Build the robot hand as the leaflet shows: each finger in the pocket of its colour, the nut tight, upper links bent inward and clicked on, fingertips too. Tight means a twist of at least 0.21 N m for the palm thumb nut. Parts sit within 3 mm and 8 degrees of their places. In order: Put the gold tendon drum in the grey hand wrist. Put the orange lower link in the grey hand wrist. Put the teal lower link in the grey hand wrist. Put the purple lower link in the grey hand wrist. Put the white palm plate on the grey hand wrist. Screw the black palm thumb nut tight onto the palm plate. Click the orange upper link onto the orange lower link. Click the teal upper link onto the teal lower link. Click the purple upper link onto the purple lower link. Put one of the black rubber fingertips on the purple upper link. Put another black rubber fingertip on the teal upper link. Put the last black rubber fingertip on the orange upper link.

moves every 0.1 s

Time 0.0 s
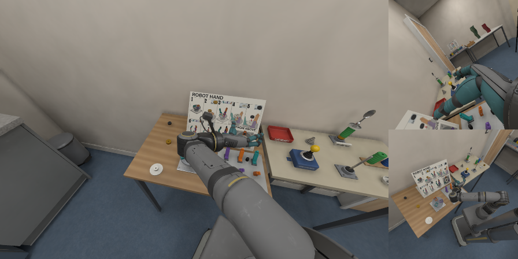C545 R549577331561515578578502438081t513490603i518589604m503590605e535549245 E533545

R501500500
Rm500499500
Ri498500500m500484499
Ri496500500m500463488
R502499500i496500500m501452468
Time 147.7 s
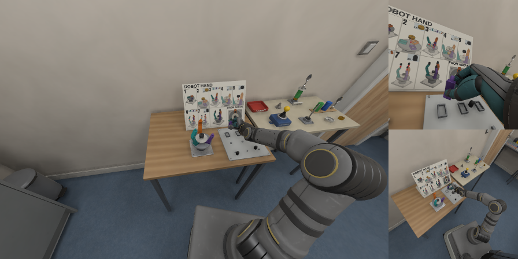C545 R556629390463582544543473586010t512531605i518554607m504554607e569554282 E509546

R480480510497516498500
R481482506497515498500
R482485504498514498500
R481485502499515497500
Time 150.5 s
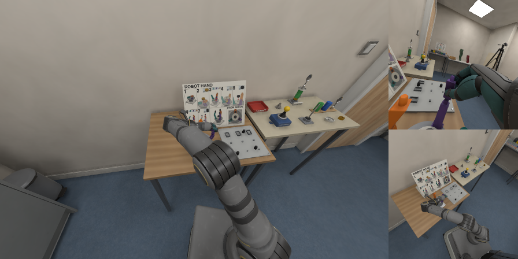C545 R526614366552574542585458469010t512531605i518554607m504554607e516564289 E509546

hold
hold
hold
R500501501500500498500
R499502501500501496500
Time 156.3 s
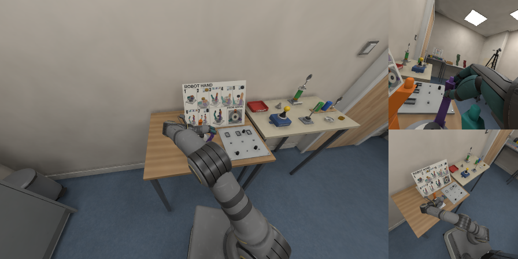C545 R525619366560569540580450467010t512529606i518552607m502551606e513569292 E509546

hold
Rt501488500i500510501m499510500
Rt505485500i499509500m500508499
Rt508485499m500508499
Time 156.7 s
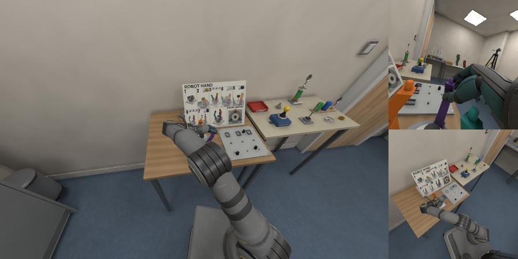C545 R525618366560569540580450467026t514520606i517559607m502557605e513569292 E509546

Rt504484498i500508499m501510499
Rt498493498i501505499m501508500
Rt495499499m501505501
hold
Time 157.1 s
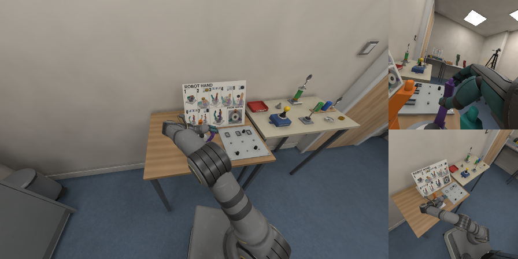C545 R525618366560569540580449467041t514511604i518564606m503565605e513569292 E509546

Rt498504501
hold
hold
R497490497t500505500i495497500m501475477
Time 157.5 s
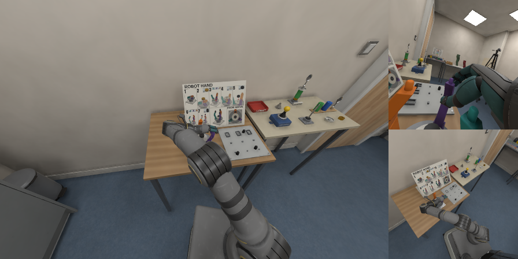C545 R525618366560569540580449467038t513514605i518564606m503564605e513569292 E509546

R495479494501499500500m502472457
R505466495502495502500i496497500
R522461499505489503500t500504499i499497499
R549469509510481504500t499501500i499499500
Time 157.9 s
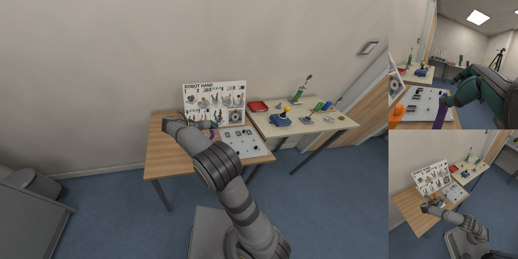C545 R527608365556569546583452472023t512513605i514560605m505537563e517563288 E509546

R570482516514475503500i499499500
R585493523516471502500t501510499
R586500525516468501500t500504500
R587501522514467501500t500501500
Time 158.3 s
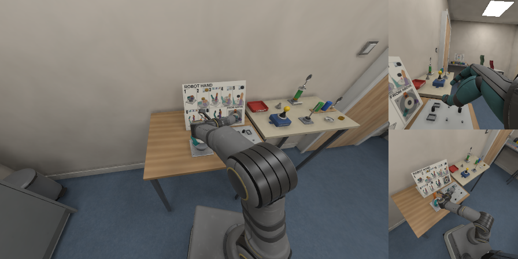C545 R552604374535559573590457491017t513519604i513560606m505537562e531551278 E509546

R589503515510466503500
R585507504504467506500
R578512493498470509500
R566519484493475511500
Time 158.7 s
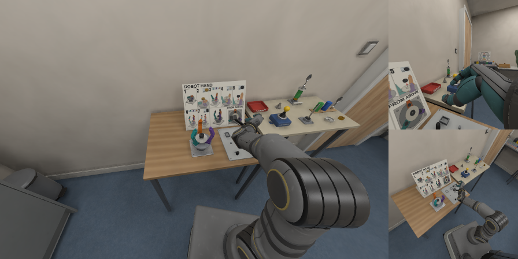C545 R578606377503555583590462521017t513519605i513560606m505537562e545546269 E509546

R555525479490479512500
R544532476489484512500
R537538475488488512500
R532548473487490513500
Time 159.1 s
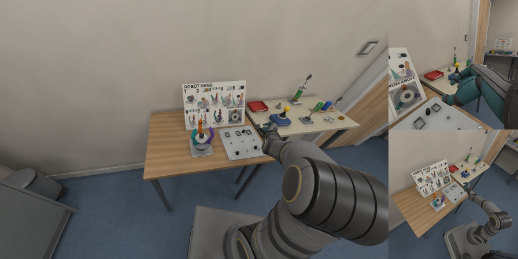C545 R591616370481563575588477541017t513519605i513560606m505537562e550546267 E509546

R529559471486490514500
R526567473486490514500e512514543
R522568479489490513500
R514559488493492510500
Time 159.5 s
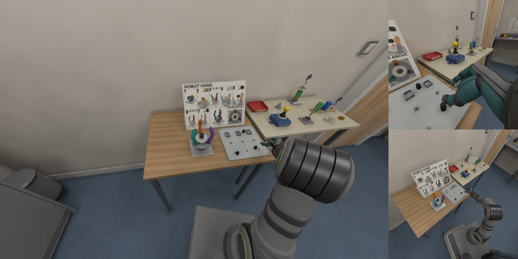C545 R599637362464568564585496553017t513519605i513560606m505537562e553550279 E509546

R507546497
R501529502
hold
hold
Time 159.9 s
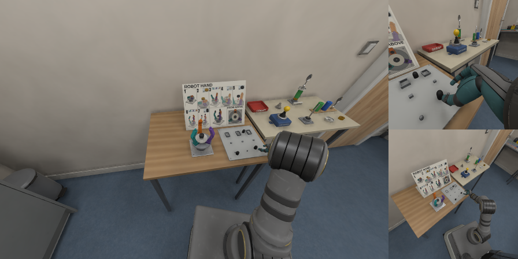C545 R600646361460568561583500555017t513519605i513560606m505537562e557556290 E509546

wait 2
R501500500
hold
R497506505
R493513511
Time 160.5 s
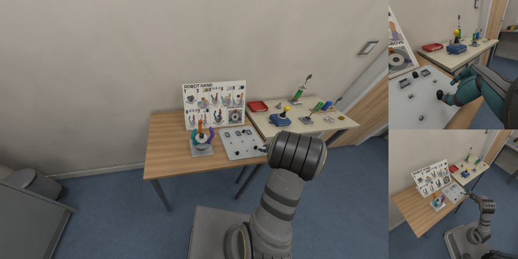C545 R599647362460568561583500555017t513519605i513560606m505537562e557556291 E509546

R489519516
R488521517
R491517513
hold
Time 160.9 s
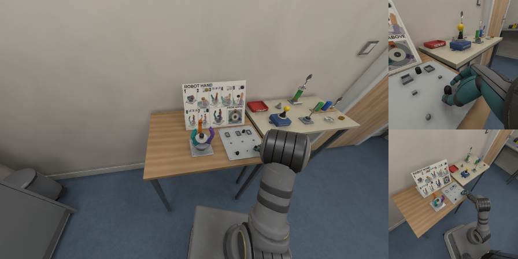C545 R596653367460568561583500555017t513519605i513560606m505537562e556560296 E509546

hold
hold
R500500500
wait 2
Rt500501500i500498500
Rt500505500i500494500
Ri500494500
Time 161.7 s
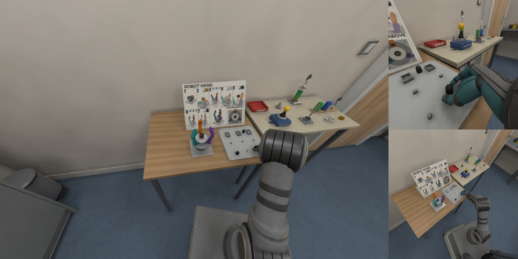C545 R596654367460568561583500555016t513520605i513558606m505537562e555561297 E509546

Rt500505500i500493500
Rt500505500i500493500
Rt500504500i501493500
Rt500505500i501493500
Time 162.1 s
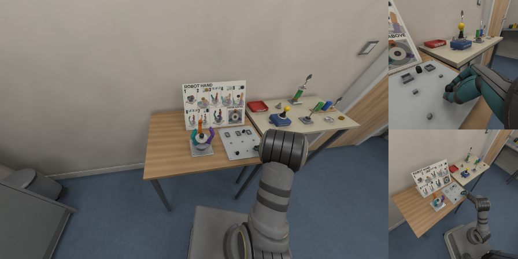C545 R596654367460568561583500555007t513525605i513551606m505537562e555561297 E509546

Rt500504499i501494498
Rt501510497i502489496m500500498
Rt502516494i503485493m500500497
hold
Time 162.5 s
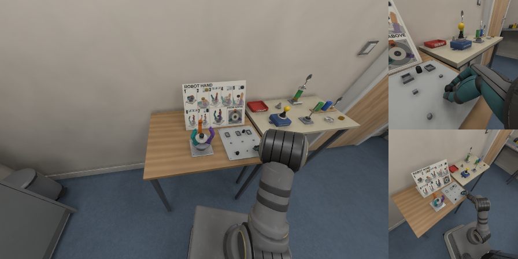C545 R596654367460568561583500555005t513525605i514549606m505537561e555561297 E509546

R499492500t501517494i502484494m500500497
R497481500499498500500m500500497
R484470501500492500500t502516495
R468463501500485501500
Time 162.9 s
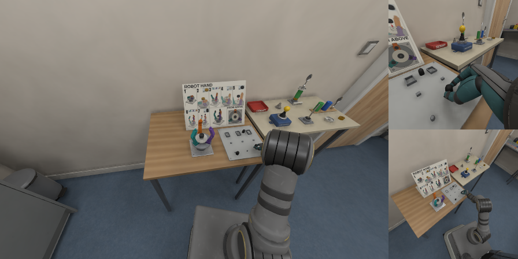C545 R594649367458568560582500557004t512527604i513549606m505537558e555558293 E509546

R450458502500477501500m500500497
R439454502500472500500
R432452503500468500500
R430451503500467500500m500500498
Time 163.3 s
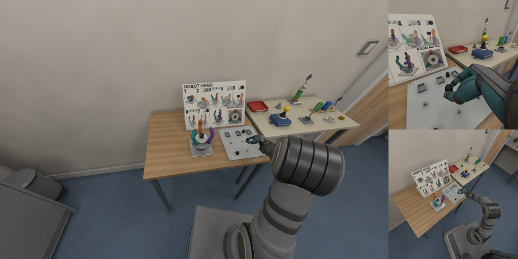C545 R576635368443568546563500577004t513526604i513549606m505537555e553550281 E509546

R428450503500467500500
R428450503500467500500
R428450503500467500500m500501499
R427451503500466501500
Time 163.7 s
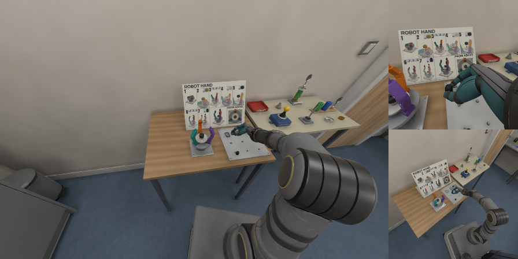C545 R552619368431568523531499595004t513526604i513549606m505537554e551547272 E509546

R431454503500468501500
R436457503500471500500
R449469502500477500500
R464483501500483500500
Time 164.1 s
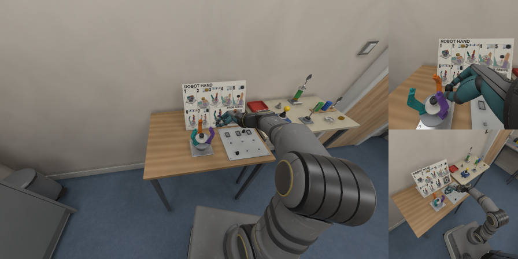C545 R530605368427568499499499600005t513526604i513549606m505538553e549547271 E509546

R479495501500490501500
hold
hold
hold
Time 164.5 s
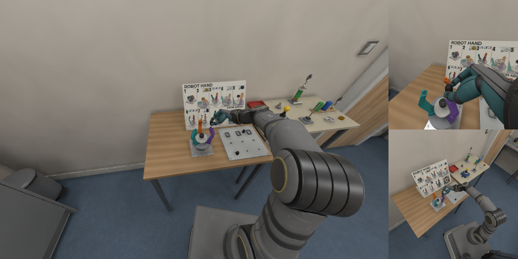C545 R525604368427568493490499599005t513526604i513549606m505538553e548547273 E509546

hold
hold
R501501500
R501504500
R501506500501500500500
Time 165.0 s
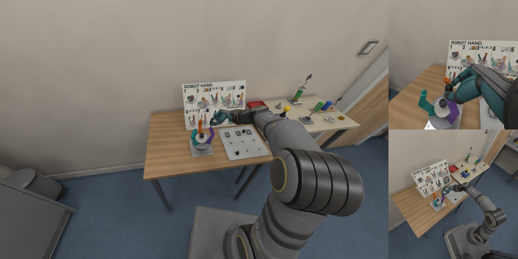C545 R525604368427568493490499599005t513526604i513549606m505538553e548547274 E509546

R501507500
R501507500502500501500
R501507500
R500507500
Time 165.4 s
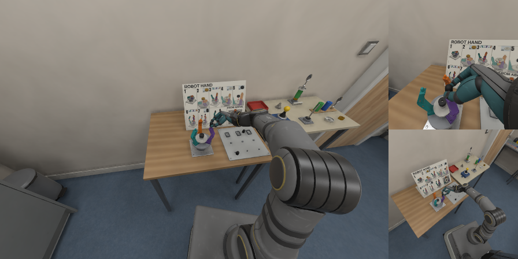C545 R525607368426568494490497599005t513526604i513549606m505538553e548548274 E509546

R500507500
R500506500501499500500
R501506500502498500500
R501506500503497500500
